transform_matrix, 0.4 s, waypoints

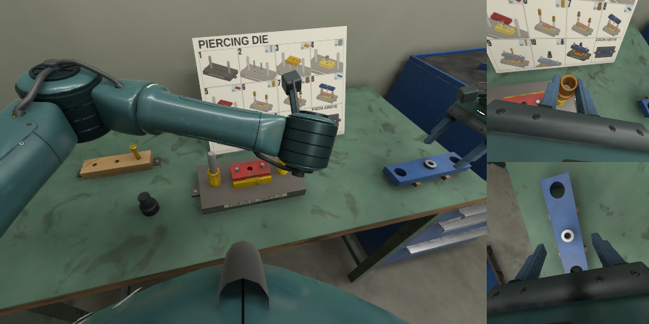R 493 -487 932, -6 24 -97, 97 23 0, 78. L 476 -98 1001, 79 -11 -60, -13 -99 0, 26. Base. Head 0 47. Camera 109 0 1306, 68 0 -73, 0 -100 0
right matrix: -0.226 0.972 -0.062 0.493 0.943 0.234 0.236 -0.487 0.244 -0.005 -0.970 0.932; gripper: 0.078
left matrix: 0.594 -0.132 0.794 0.476 -0.078 -0.991 -0.106 -0.098 0.801 0.001 -0.599 1.001; gripper: 0.026
base: 0.000 0.000 0.000
head: -0.001 0.821

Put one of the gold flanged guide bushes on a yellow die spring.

left matrix: 0.590 -0.131 0.797 0.476 -0.074 -0.991 -0.108 -0.098 0.804 0.005 -0.595 0.972; gripper: 0.001
head: -0.001 0.820
